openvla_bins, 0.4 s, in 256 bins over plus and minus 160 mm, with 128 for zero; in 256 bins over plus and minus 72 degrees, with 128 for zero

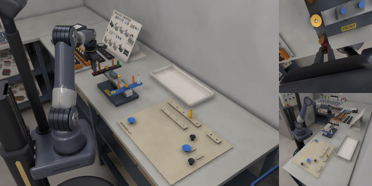R -283 -152 1622, 3 80 60, 54 49 -69, 14. Camera 972, -3 -81 -59

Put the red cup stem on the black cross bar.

128 135 133 128 128 128 0
